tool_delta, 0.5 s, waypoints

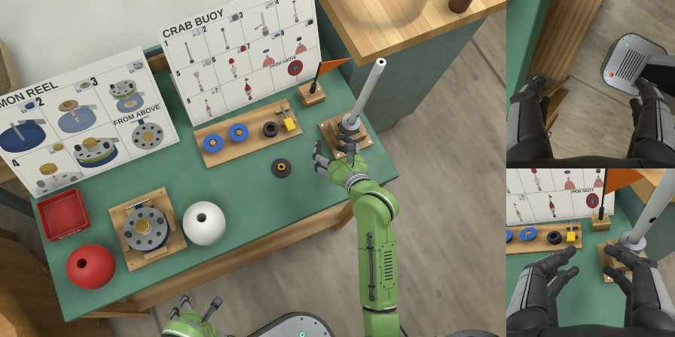R 196 1048 417, -25 56 79, 95 0 31, 40, tips 18 -28 147, 18 28 147, -18 27 147, -18 -27 146. L -118 1100 -16, 6 99 13, 78 4 -62, 126, tips 18 74 147, 18 -74 147, -18 -74 147, -18 74 147. Camera 1157, 0 95 32, 100 0 0

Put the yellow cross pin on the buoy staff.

R534452584504496497490t500503500i500497500m500497500r500503500 L501499500
